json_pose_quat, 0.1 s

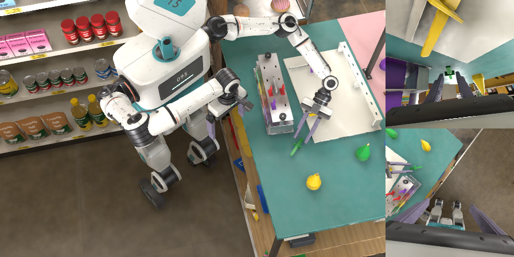R 373 14 367, 0 0 -100, 0 -100 0, 128. L 492 338 33, 21 -75 -63, 96 27 0, 38. Base. Camera 964 -540 1728, -42 29 -86, 64 76 -6
{"right": {"position": [0.373, 0.014, 0.367], "rotation": [0.000, 1.000, 0.000, 0.000], "gripper": 0.128}, "left": {"position": [0.492, 0.338, 0.033], "rotation": [0.346, 0.545, 0.718, -0.259], "gripper": 0.038}, "base": [0.000, 0.000, 0.000]}

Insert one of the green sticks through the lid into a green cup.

{"left": {"position": [0.494, 0.333, 0.020], "rotation": [0.346, 0.545, 0.719, -0.258]}}
